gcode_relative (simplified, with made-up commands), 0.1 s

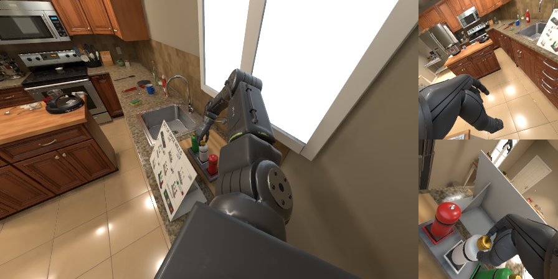R 356 -572 1095, 0 0 -100, 36 93 0, 18, tips 13 18 105, 13 60 105, 5 37 61, -9 34 55, -18 34 49. L 427 346 1253, -9 -24 -97, -94 34 0, 37, tips 12 -5 104, 13 -73 106, 5 -37 62, -9 -34 55, -18 -33 50. Base. Head -65 42. Camera 90 -77 1620, 31 -68 -67, -91 -42 0

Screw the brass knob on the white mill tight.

T1 G91 G1 X-0.4 Y0.1 Z0.2 A0.0 B0.0 C0.0 S17.2
T1 M100 (little) 0.3 0.0 1.7
T2 G91 G1 X-0.5 Y0.3 Z0.1 A0.0 B0.0 C0.0 S36.8
